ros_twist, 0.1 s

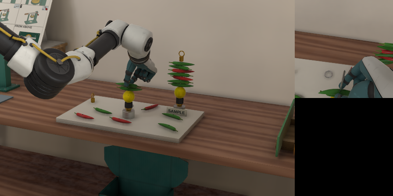R 541 -442 955, 11 46 -88, 97 -23 0, 5, tips 16 31 124, 16 57 126, 7 45 63, -10 43 56, -22 42 51. Base. Camera -836 -1057 1380, 88 36 -30, 38 -92 2

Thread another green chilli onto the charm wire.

twist: {linear: {x: 0.000, y: 0.000, z: 0.000}, angular: {x: 0.00, y: 0.00, z: 0.00}}
gripper: {position: 0.021}
thumb: {thumb_x: 0.008, thumb_y: -0.021, thumb_z: 0.000}
index: {index_x: -0.002, index_y: 0.009, index_z: -0.002}
middle: {middle_x: 0.000, middle_y: -0.030, middle_z: 0.020}
ring: {ring_x: 0.000, ring_y: -0.010, ring_z: 0.020}
little: {little_x: 0.010, little_y: -0.020, little_z: 0.040}
cmd_vel: {linear: {x: 0.000, y: 0.000}, angular: {z: 0.00}}
